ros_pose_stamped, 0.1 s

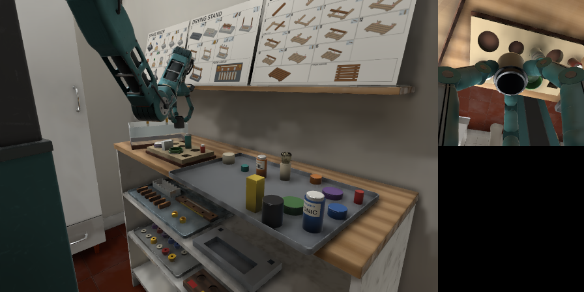R 511 180 141, 0 0 -100, -47 -88 0, 36, tips 0 -26 152, 22 13 151, -23 13 151. Camera -217 -525 287, 79 55 -25, 57 -82 -1
pose: {position: {x: 0.5113, y: 0.1797, z: 0.1407}, orientation: {x: 0.970, y: -0.244, z: 0.000, w: 0.001}}
gripper: {position: 0.0357}
thumb: {thumb_x: 0.0000, thumb_y: -0.0263, thumb_z: 0.1515}
index: {index_x: 0.0225, index_y: 0.0130, index_z: 0.1511}
middle: {middle_x: -0.0227, middle_y: 0.0131, middle_z: 0.1514}

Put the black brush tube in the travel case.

pose: {position: {x: 0.5201, y: 0.2150, z: 0.1194}, orientation: {x: 0.981, y: -0.196, z: 0.001, w: -0.001}}
gripper: {position: 0.0207}
thumb: {thumb_x: 0.0000, thumb_y: -0.0003, thumb_z: 0.1385}
index: {index_x: -0.0085, index_y: -0.0050, index_z: 0.1321}
middle: {middle_x: 0.0087, middle_y: -0.0053, middle_z: 0.1310}
